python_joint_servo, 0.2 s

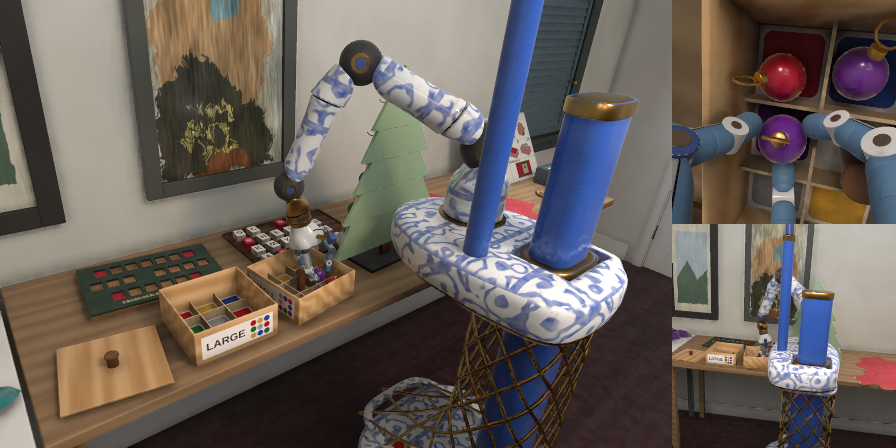R joints -42 55 8 104 -14 40 -13, 309 273 50, -18 -25 -95, 27 92 -29, 35, tips 0 -27 146, 21 12 146, -23 12 146. Torso joints 595. Base. Camera -538 944 707, 69 -59 -43, -63 -78 6
arm.servo_j([-0.734, 0.966, 0.148, 1.818, -0.248, 0.690, -0.220])
arm.gripper.move(0.035)
arm.move_thumb(0.000, -0.027, 0.146)
arm.move_index(0.021, 0.012, 0.146)
arm.move_middle(-0.023, 0.012, 0.146)
torso.move(0.595)
base.move(0.000, 0.000, 0.000)

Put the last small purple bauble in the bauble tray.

arm.servo_j([-0.735, 0.957, 0.148, 1.825, -0.248, 0.692, -0.218])
arm.gripper.move(0.040)
arm.move_thumb(0.000, -0.028, 0.147)
arm.move_index(0.023, 0.013, 0.146)
arm.move_middle(-0.024, 0.014, 0.147)
